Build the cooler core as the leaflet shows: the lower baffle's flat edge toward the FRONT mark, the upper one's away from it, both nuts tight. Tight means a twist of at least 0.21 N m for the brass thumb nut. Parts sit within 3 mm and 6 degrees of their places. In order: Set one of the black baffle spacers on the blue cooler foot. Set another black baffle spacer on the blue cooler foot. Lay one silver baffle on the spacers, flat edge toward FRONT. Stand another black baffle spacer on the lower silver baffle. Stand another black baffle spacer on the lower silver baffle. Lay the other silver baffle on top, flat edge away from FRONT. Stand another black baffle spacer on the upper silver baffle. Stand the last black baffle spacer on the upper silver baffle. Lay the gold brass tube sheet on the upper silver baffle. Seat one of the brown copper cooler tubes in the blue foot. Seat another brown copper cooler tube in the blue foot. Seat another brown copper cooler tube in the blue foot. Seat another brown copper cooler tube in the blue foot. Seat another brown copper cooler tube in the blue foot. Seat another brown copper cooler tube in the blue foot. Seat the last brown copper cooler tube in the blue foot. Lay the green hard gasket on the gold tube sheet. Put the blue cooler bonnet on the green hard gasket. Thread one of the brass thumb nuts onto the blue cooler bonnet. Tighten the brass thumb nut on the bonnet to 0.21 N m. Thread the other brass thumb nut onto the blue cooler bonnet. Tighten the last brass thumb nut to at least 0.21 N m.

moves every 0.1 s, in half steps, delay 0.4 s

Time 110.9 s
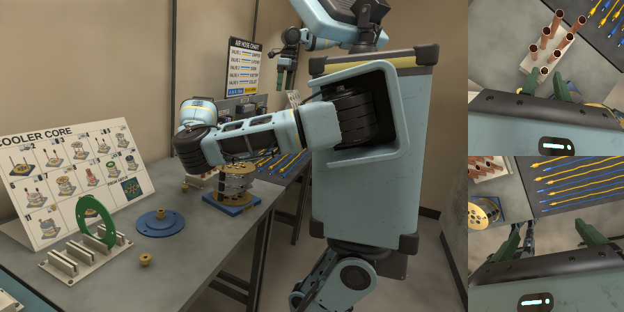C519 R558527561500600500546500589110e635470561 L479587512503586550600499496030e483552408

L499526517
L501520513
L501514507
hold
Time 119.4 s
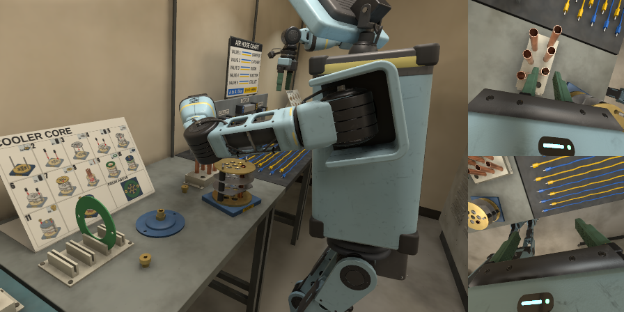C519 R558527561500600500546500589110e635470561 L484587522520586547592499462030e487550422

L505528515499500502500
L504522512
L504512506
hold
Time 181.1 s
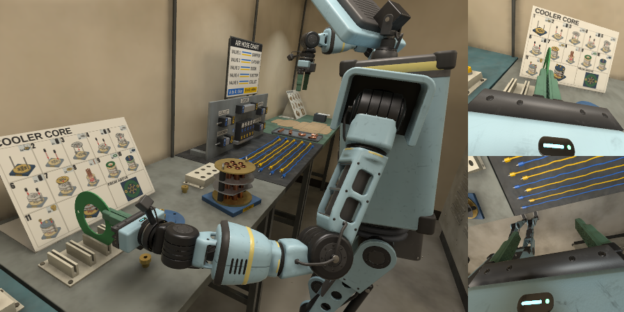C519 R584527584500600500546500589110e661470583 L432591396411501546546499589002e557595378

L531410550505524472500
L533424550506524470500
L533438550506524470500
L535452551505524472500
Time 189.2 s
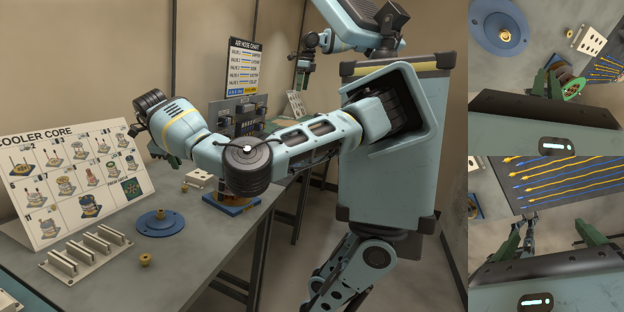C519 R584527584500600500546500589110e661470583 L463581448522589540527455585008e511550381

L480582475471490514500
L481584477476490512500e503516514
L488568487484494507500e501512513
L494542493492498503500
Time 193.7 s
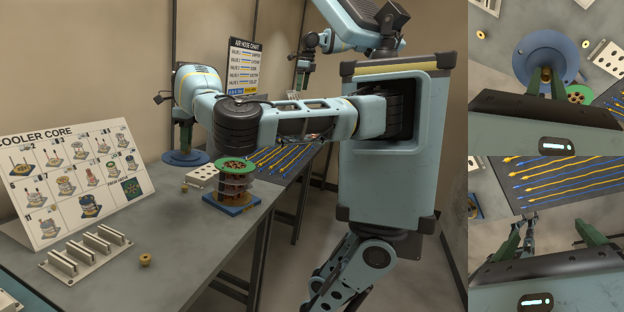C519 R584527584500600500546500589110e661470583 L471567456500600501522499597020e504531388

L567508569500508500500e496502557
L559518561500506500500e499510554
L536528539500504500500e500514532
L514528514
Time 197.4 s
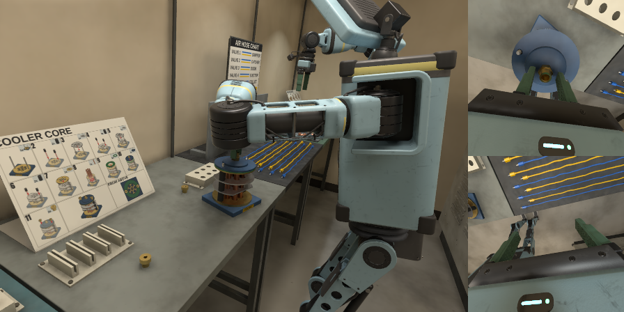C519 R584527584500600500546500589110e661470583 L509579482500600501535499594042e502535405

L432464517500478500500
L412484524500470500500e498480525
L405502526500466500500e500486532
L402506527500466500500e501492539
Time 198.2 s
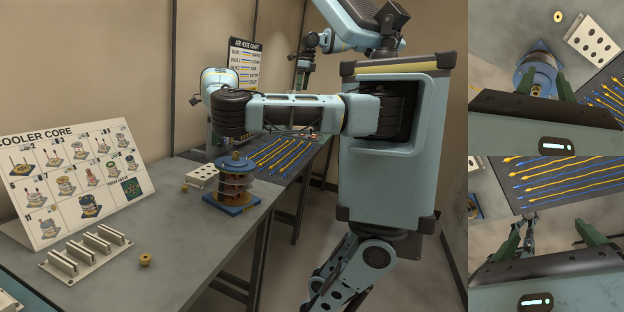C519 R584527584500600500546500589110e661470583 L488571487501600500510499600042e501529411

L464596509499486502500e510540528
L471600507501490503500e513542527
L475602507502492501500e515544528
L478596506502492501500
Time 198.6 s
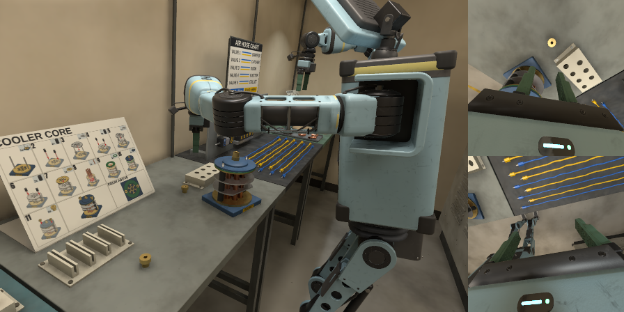C519 R584527584500600500546500589110e661470583 L472582492501600501491500600042e502531420

L485582505
L492556503499498502500
L497532501
hold
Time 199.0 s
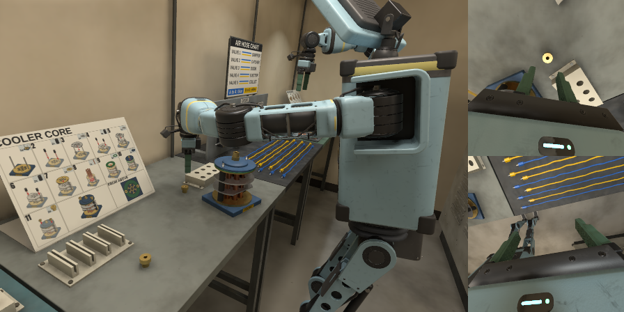C519 R584527584500600500546500589110e661470583 L465603494501600501483499598042e505540427

hold
hold
L499514497
L499528497500498500500
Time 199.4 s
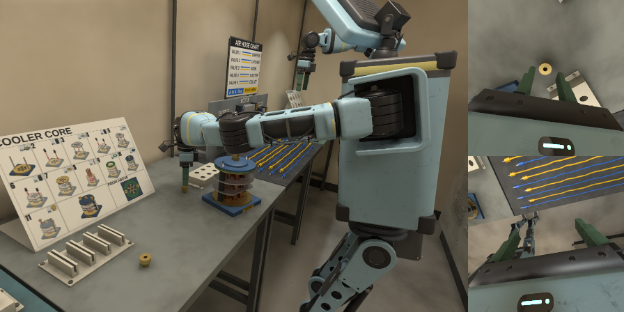C519 R584527584500600500546500589110e661470583 L464614494501600501481500598042e508546432

L501532498
L500526500
L500516500
hold
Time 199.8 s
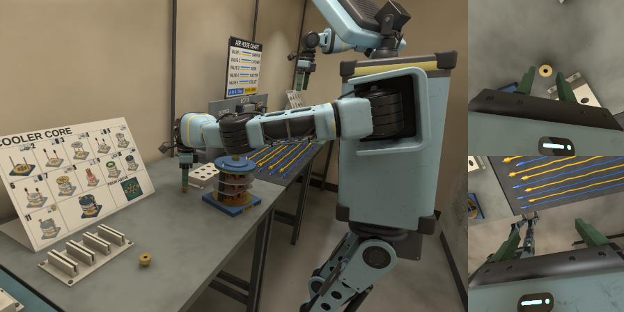C519 R584527584500600500546500589110e661470583 L464616494501600501481500598042e508546432

hold
L500500500500500500475
hold
hold
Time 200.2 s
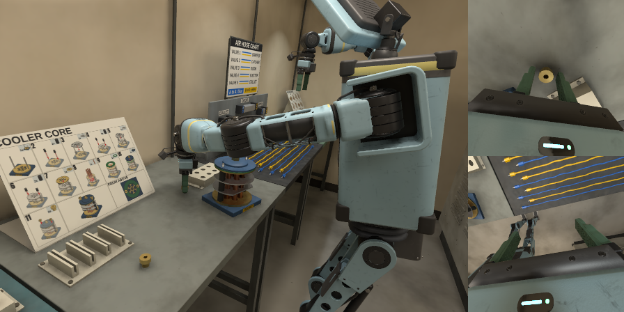C519 R584527584500600500546500589110e661470583 L464621494501600501480500598042e509549434

hold
L500498500
L500484500
L502466501
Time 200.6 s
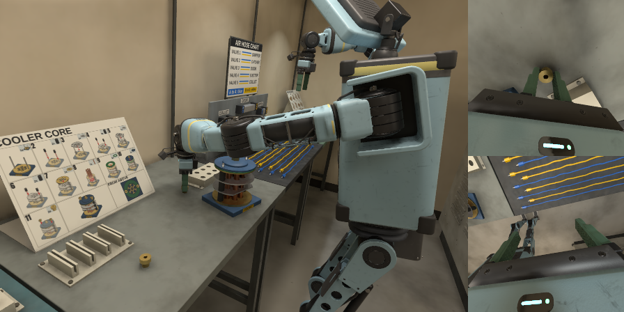C519 R584527584500600500546500589110e661470583 L464621494501600501480500598027e509549434

L508436501500496500500
L515412500500494500500e478460465
L522398498500492500500e477452462
L529396497500490500500e483454467
L536394497501488498500e488456471
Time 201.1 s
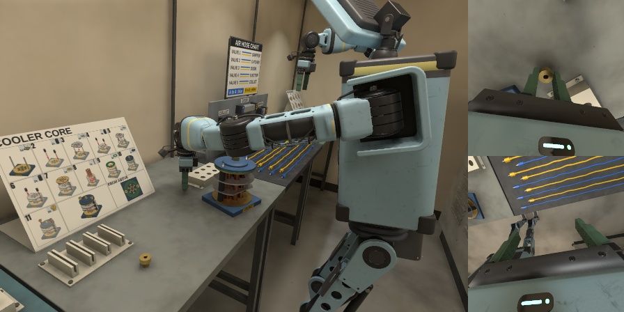C519 R584527584500600500546500589110e661470583 L464618494501600501480499598027e508548432

L540398497499486497500e490460476
L555410497499482497500e490468476
L571424497498476499500e493474475
L588444495500470500500
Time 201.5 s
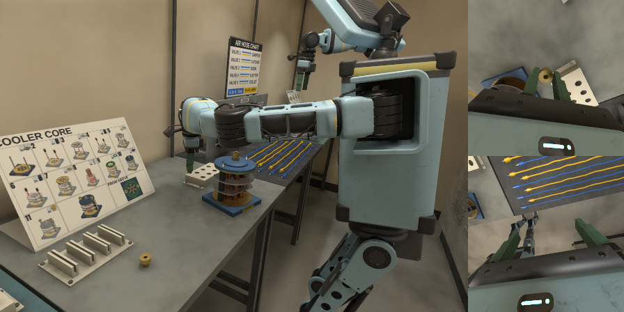C519 R584527584500600500546500589110e661470583 L468597494500600501474499597027e504539424

L602470494501466498500
L609490493499464497500
L609498493499464497500
L608502495499466497500e501510498
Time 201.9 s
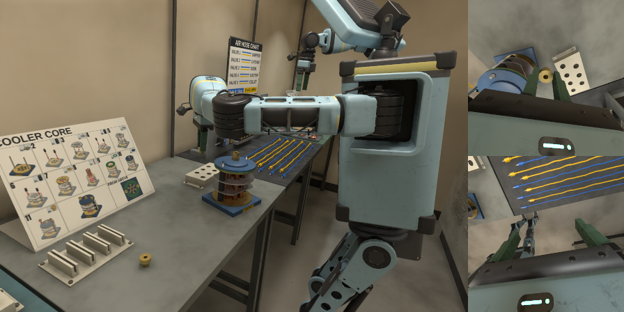C519 R584527584500600500546500589110e661470583 L480577493500600501461499592027e502531419

L597508495499468497500
L566516497500478500500
L531524498500490500500
L511518500
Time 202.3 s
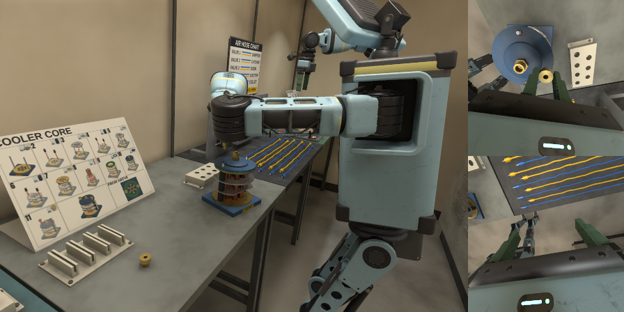C519 R584527584500600500546500589110e661470583 L503573491500600501439499579027e502533415

hold
hold
hold
L506500507500498500500
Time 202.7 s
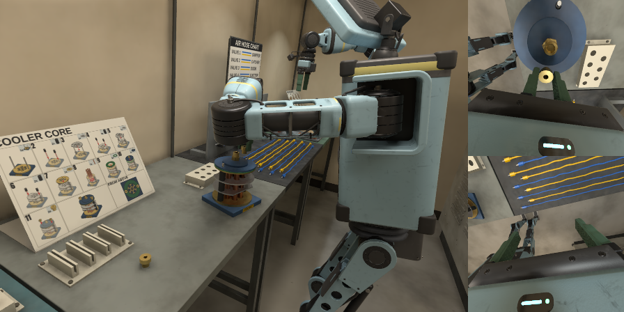C519 R584527584500600500546500589110e661470583 L517576491500600501427499568027e502536416

L509502510
L509504510
L508504508
L505508504
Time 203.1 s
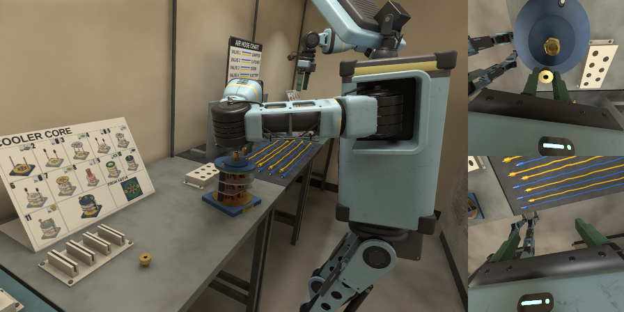C519 R584527584500600500546500589110e661470583 L518577491500600501427500568027e502536416

L502510501
L500514500
L500516500
L500512500
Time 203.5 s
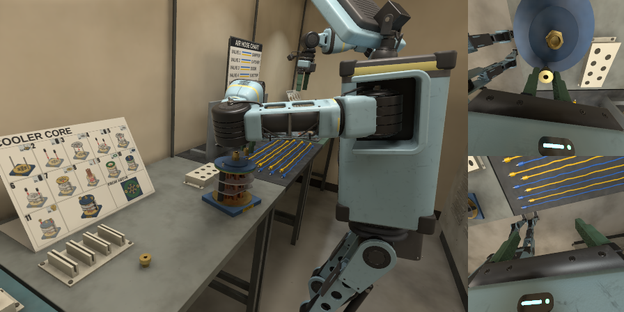C519 R584527584500600500546500589110e661470583 L520578493500600501426500567027e502537418

hold
hold
hold
L500504500500544500500
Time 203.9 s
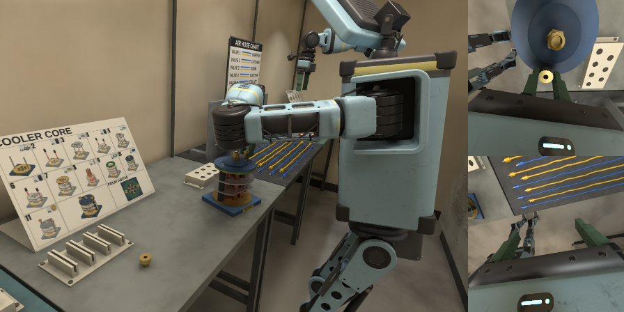C519 R584527584500600500546500589110e661470583 L520581493501600501426500567027e503539418

L500504500500588500500
L500504500500606500500
L500504500501608498500e498486499
L500504500501608498500
L500504500500608500500
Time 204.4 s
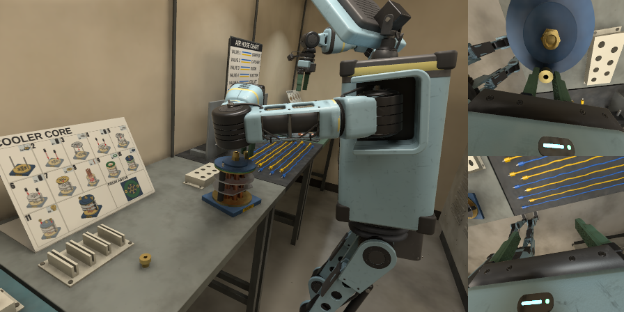C519 R584527584500600500546500589110e661470583 L520581493501600501442500582027e503538418

L500504500500608500500
L500504500500606500500
L500504500500608500500
L500504500501608498500e498488499
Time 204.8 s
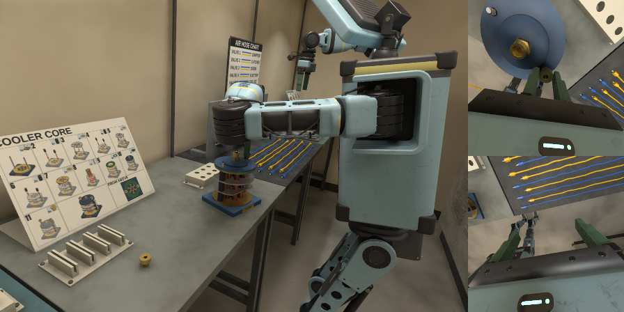C519 R584527584500600500546500589110e661470583 L520581493501600501518499598027e502536418

L500504500501608498500
L500504500501606498500
L500504500501608498500
L500504500503602499500
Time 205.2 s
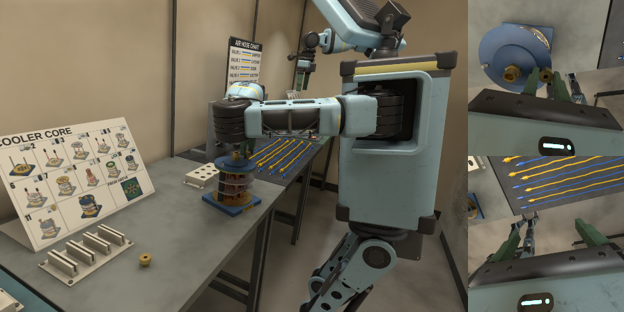C519 R584527584500600500546500589110e661470583 L520581493500600500584499555027e502535418

L500504500501580498500
L500502500500552500500
L500502500500538500500e498492499
L500502500500536500500
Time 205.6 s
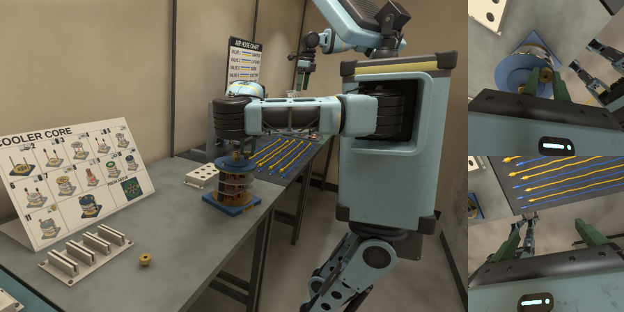C519 R584527584500600500546500589110e661470583 L520581493501600501598500479027e502533418

L500502500500536500500
L500502500500536500500
L500502500500534500500
L500502500500536500500
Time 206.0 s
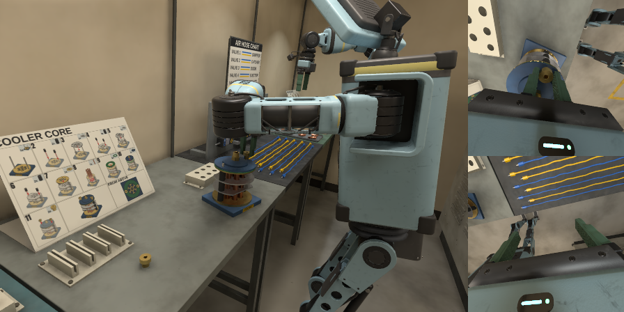C519 R584527584500600500546500589110e661470583 L520581493501600501582500443027e502532418

L500502500500536500500
L500502500500536500500
L500502500500536500500
L500502500500536500500
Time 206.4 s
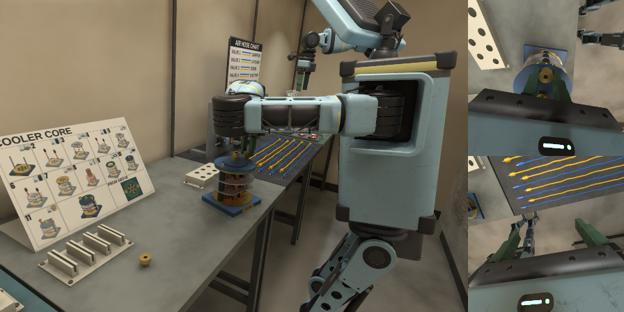C519 R584527584500600500546500589110e661470583 L520581493501600501565500424027e502532418

L500502500500536500500
L500502500500536500500
L500502500500536500500
L500502500501534498500e499494497
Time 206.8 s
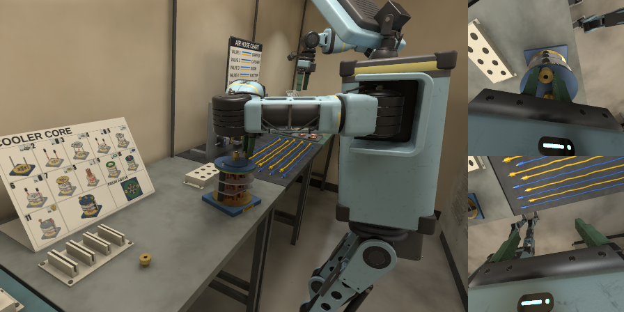C519 R584527584500600500546500589110e661470583 L520581493500600501542500409027e502531418

L500502500501536498500
L500502500500540500500
L500502500502564501500
L500502500502592501500
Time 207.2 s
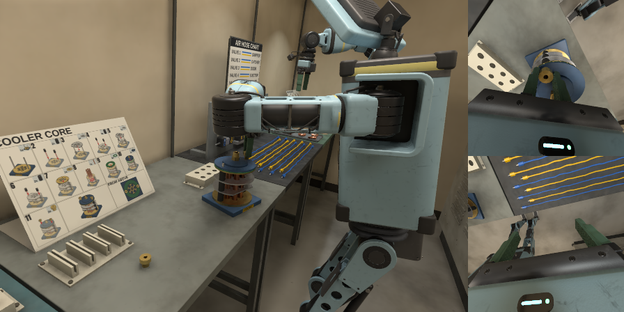C519 R584527584500600500546500589110e661470583 L520581493500600501517501401027e502531418

L500504500500606500500
L498502499501602498500e499492497
L500502500501578498500
L500502500500550500500
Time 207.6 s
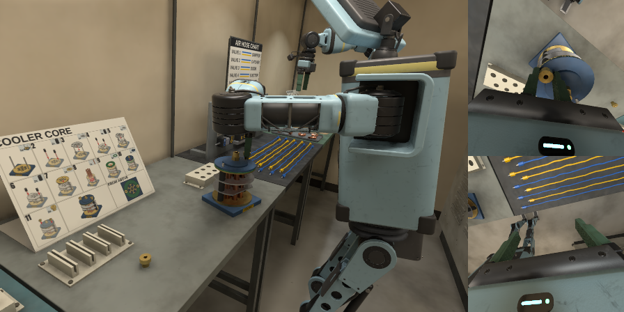C519 R584527584500600500546500589110e661470583 L520581493501600501475501403027e501530418

L500502500502538501500
L500502500502536501500
L500502500500536500500
L500502500501540498500
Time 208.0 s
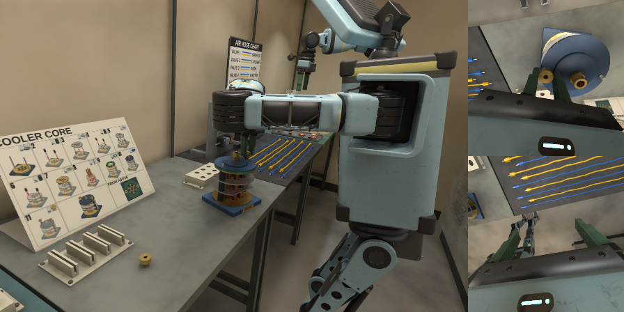C519 R584527584500600500546500589110e661470583 L520581493501600500422501437027e501529418

L500502500501564498500
L500502500500584500500
L500502500500560500500
hold
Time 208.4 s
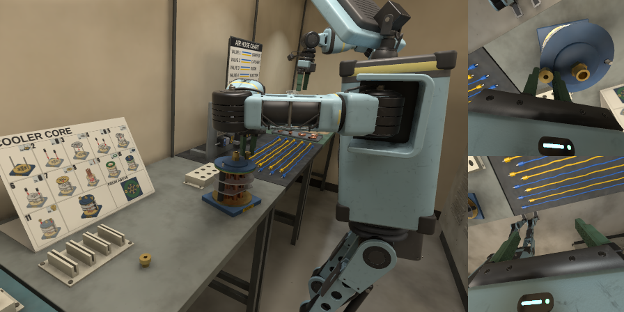C519 R584527584500600500546500589110e661470583 L520581493500600501408501461027e501529417

hold
hold
L500504500500454500514e500496500
L500504500500408500508
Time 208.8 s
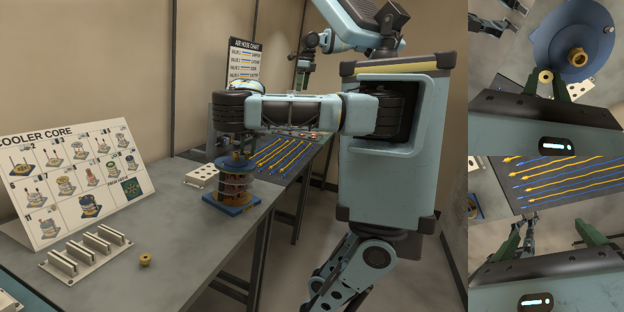C519 R584527584500600500546500589110e661470583 L520581493500600501400500505027e501529417

L499500502500392500500
L500498500500392500500
L500500500500392500500
L500502500500390500500e500502500
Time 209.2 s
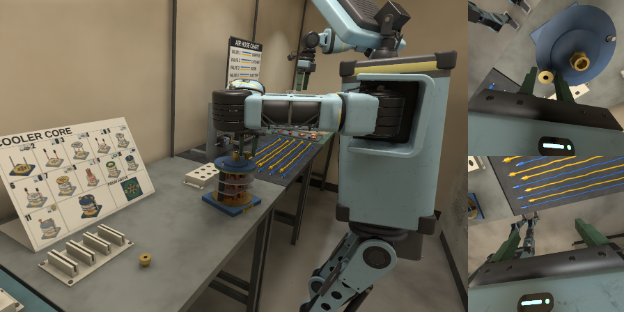C519 R584527584500600500546500589110e661470583 L520582493500600501402501482040e501529417

L500500500500392500500
L500498500498392499500
L500500500498392499500
L500500500500392500500e502502501
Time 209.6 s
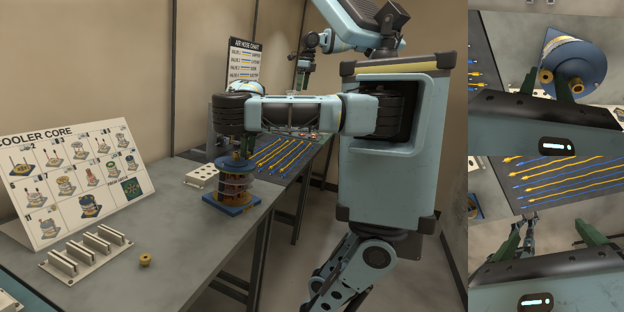C519 R584527584500600500546500589110e661470583 L520581493501600501446501416035e501530417

L500500500500392500500
L500500500500390500500
L502502501498390499500
L500502500498392499500
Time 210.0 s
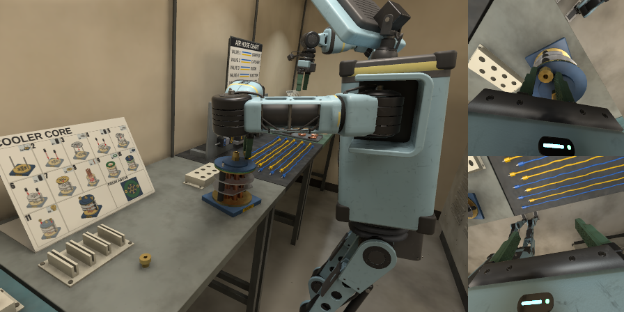C519 R584527584500600500546500589110e661470583 L520581493501600501524501403035e501531417

L500500500500392500500e500502500
L500500500500390500500
L500500500498392499500
L500500500498390499500
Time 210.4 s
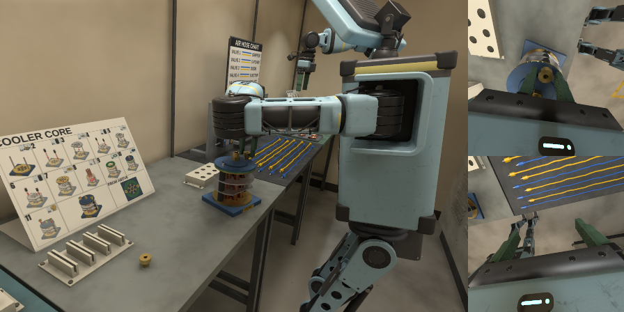C519 R584527584500600500546500589110e661470583 L520581493501600501587500451035e502533417

L500500500499390502500
L500500500499390502500e500504500
L500500500500392500500
L500500500500392500500
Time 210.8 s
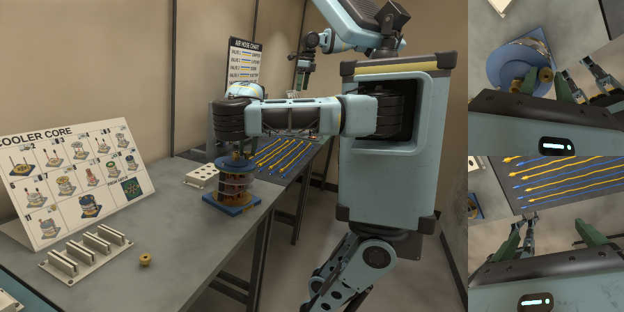C519 R584527584500600500546500589110e661470583 L520581493501600501595499530035e502534418

L500500500500392500500
L500500500500392500500e501506498
L500502500500390500500
L500500500500390500500
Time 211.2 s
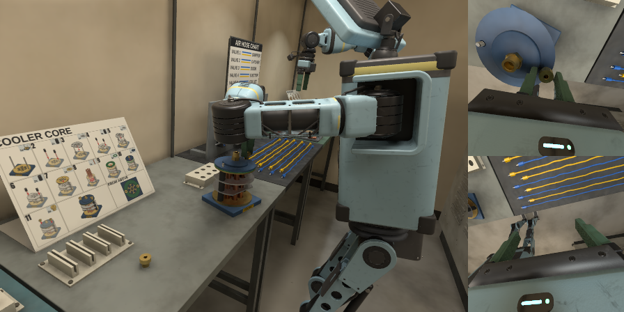C519 R584527584500600500546500589110e661470583 L520581493501600501542499591035e502535418

L500500500500392500500
L500500500500400500500e502506501
L501502498498438499500
L500500500500476500500
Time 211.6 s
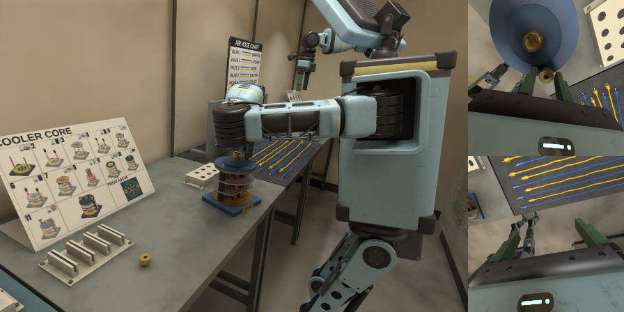C519 R584527584500600500546500589110e661470583 L520581493501600501462499593035e502537418

hold
hold
L500500500500546500479
L500500500500592500500
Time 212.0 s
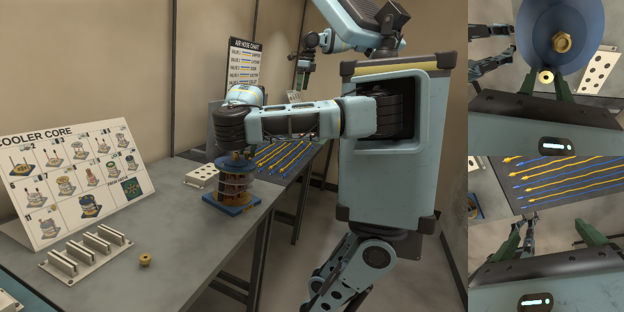C519 R584527584500600500546500589110e661470583 L520581493501600501418500557035e503539418

L498500499500608500500
L500500500500608500500e496486498
L500500500500610500500
L500500500500612500500
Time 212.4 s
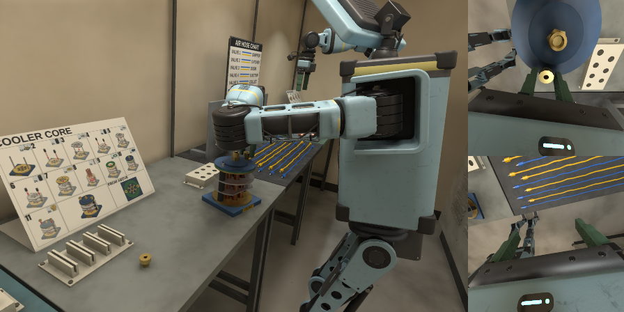C519 R584527584500600500546500589110e661470583 L520581493501600501432500574028e503539418

L500500500500610500500
L500500500501610498500
L500500500501610498500e499486497
L500500500500608500500
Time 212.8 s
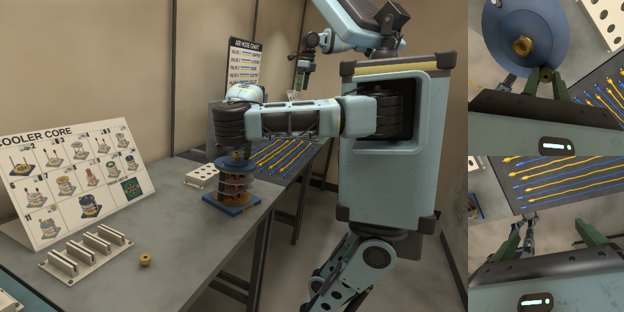C519 R584527584500600500546500589110e661470583 L520581493501600501507499600027e502537418

L500500500501610498500
L500500500501610498500
L500500500503610499500
L500500500503610499500e497490497
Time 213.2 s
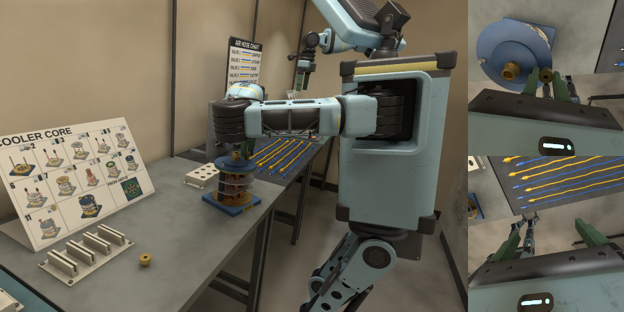C519 R584527584500600500546500589110e661470583 L520582493501600500578499563027e502535418

L498500499500610500500
L498500499500604500500
L498500499500580500500
L498500499500552500500
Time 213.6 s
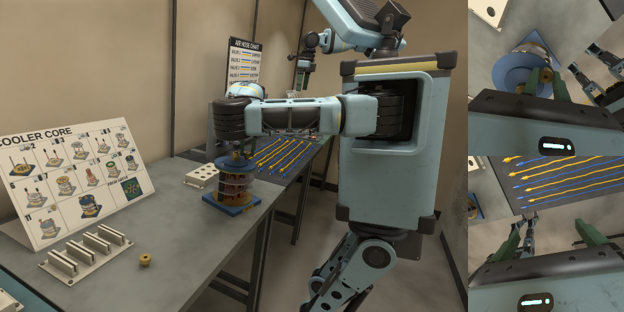C519 R584527584500600500546500589110e661470583 L520582493501600501599500485027e502534418

L498500499500538500500
L498500499500536500500
L498500499500536500500
L498500499500536500500
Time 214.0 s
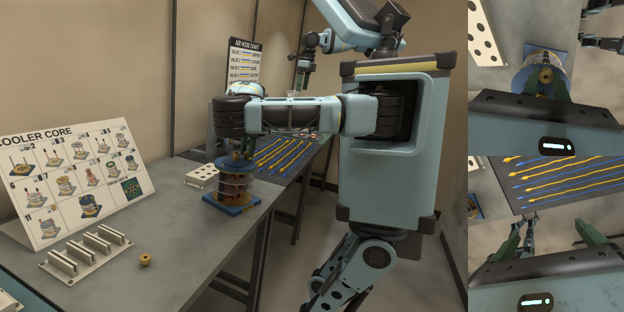C519 R584527584500600500546500589110e661470583 L520582493501600501568500427027e502532418

L498500499500536500500
L498500499500536500500e498490499
L498500499500536500500
L498500499500536500500
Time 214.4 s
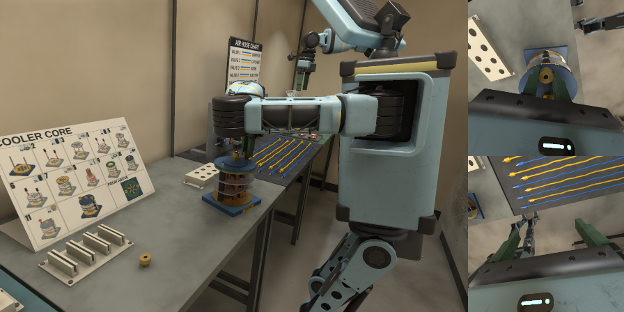C519 R584527584500600500546500589110e661470583 L520582493501600501546500411027e502532418

L498500499500536500500
L498500499500540500500
L498500499500566500500
L498500499501592498500
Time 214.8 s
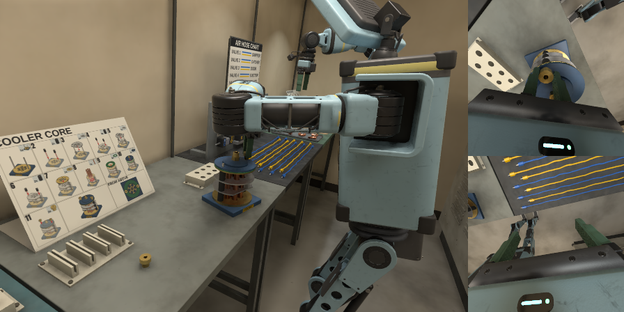C519 R584527584500600500546500589110e661470583 L520582493501600501520501402027e501531418

L498500499501604498500
L498500499502608501500e501490498
L500500500502610501500
L500500500503604499500
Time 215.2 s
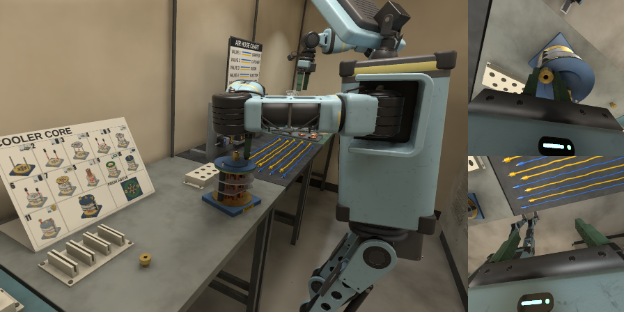C519 R584527584500600500546500589110e661470583 L520582493500600501478501403027e501530418

L500500500501578498500
L500500500500554500500
L500500500500540500500
L500500500501536498500
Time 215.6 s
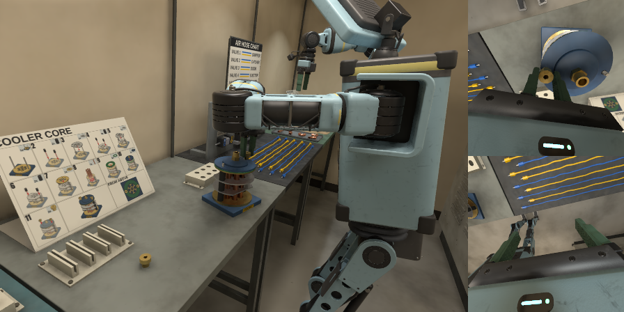C519 R584527584500600500546500589110e661470583 L520582493500600501414501449027e501529418

L500500500501536498500
L500500500501534498500
L500500500501520498500
hold
